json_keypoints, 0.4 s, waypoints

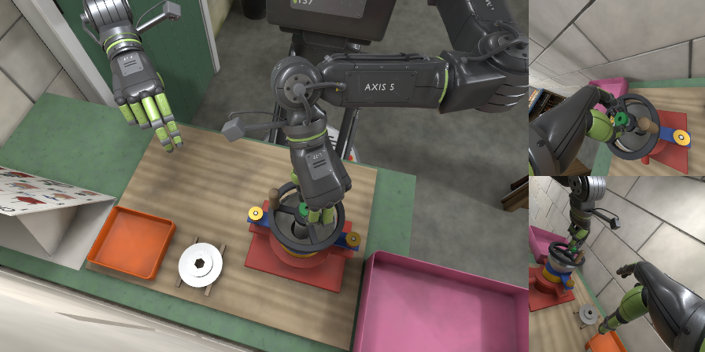R 496 -207 304, 38 33 -86, 66 56 51, 96, tips 15 -12 123, 23 106 124, 6 106 125, -10 40 66, -21 39 60. L 552 62 246, 1 1 -100, -78 -63 -1, 20, tips 15 -28 125, 25 -64 126, 6 -63 125, -10 -42 56, -22 -42 51. Base. Camera 778 65 787, -43 -15 -89, -27 96 -3
{"right": {"points": [450.3, -247.1, 407.4, 457.9, -239.6, 274.5, 534.4, -175.1, 333.2], "thumb": [15.1, -12.3, 123.0], "index": [23.2, 105.6, 124.3], "middle": [6.1, 106.3, 125.3], "ring": [-10.1, 39.8, 66.3], "little": [-21.0, 38.9, 59.8]}, "left": {"points": [550.9, 61.6, 365.8, 536.0, 49.5, 245.7, 567.4, 74.9, 246.0], "thumb": [14.7, -28.3, 124.7], "index": [24.6, -64.1, 125.9], "middle": [6.5, -63.2, 124.9], "ring": [-10.3, -42.3, 56.1], "little": [-21.9, -41.7, 51.0]}, "base": [0.0, 0.0, 0.000]}

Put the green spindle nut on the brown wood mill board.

{"right": {"points": [450.8, -247.6, 407.4, 457.3, -239.5, 274.5, 535.1, -176.2, 332.7], "thumb": [14.9, -12.0, 123.1], "index": [23.1, 105.7, 124.2], "middle": [6.0, 106.3, 125.3], "ring": [-10.1, 39.6, 65.9], "little": [-20.6, 38.9, 59.6]}, "left": {"points": [541.3, 66.3, 395.6, 532.2, 59.1, 275.5, 551.9, 75.0, 275.7], "thumb": [16.7, -41.3, 121.6], "index": [23.0, -56.4, 124.1], "middle": [6.3, -60.0, 123.8], "ring": [-10.2, -43.7, 55.5], "little": [-21.4, -41.5, 51.5]}, "base": [-0.1, 0.3, 0.000]}
